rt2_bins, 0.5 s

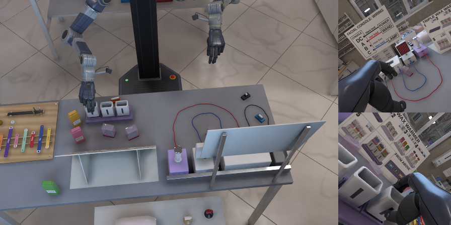R 632 -294 107, 28 -15 -95, 96 5 27, 37, tips 15 16 124, 24 67 125, 6 67 126, -10 43 56, -22 42 51. L 492 322 273, 31 -13 -94, -95 -5 -30, 62, tips 15 -8 124, 24 -85 126, 6 -85 125, -10 -40 66, -22 -39 60. Base. Camera 1639 39 1520, -55 4 -83, 8 100 -1

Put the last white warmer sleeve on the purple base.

0 128 128 119 128 128 128 197 128 128 128 128 128 128 128 128 128 128 128 128 128 128 128 128 128 128 128 128 128 90 128 128 128 128 128 128 128 128 128 128 128 128 128 128 128 128 128 128
